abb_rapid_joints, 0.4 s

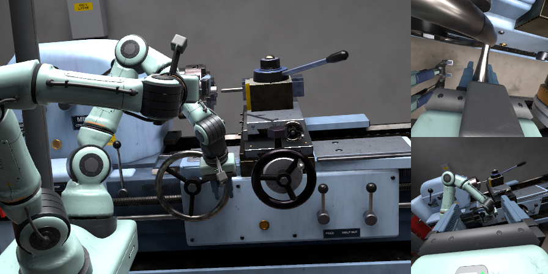R joints -27 -10 -25 110 63 81 84, 289 -68 1309, 3 100 -7, 99 -4 -9, 94. L joints 25 16 29 128 -65 55 141, 326 275 922, 7 35 -93, 100 0 7, 29. Torso joints 340. Camera 452 -1194 1510, -11 96 -27, 99 8 -9
T_ROB_R: MoveAbsJ [-27.2,-10.4,-25.4,109.6,62.7,81.0,83.5], vmax, fine, tool0;
T_ROB_R: g_MoveTo 94.0;
T_ROB_L: MoveAbsJ [24.7,15.6,29.4,127.8,-65.5,55.2,141.4], vmax, fine, tool0;
T_ROB_L: g_MoveTo 28.8;
Set_torso [340.2];

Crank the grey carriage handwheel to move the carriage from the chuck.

T_ROB_R: MoveAbsJ [-27.3,-10.7,-25.2,109.8,62.6,80.9,83.7], vmax, fine, tool0;
T_ROB_L: MoveAbsJ [24.8,31.4,20.9,132.6,-87.9,49.1,162.5], vmax, fine, tool0;
T_ROB_L: g_MoveTo 23.9;
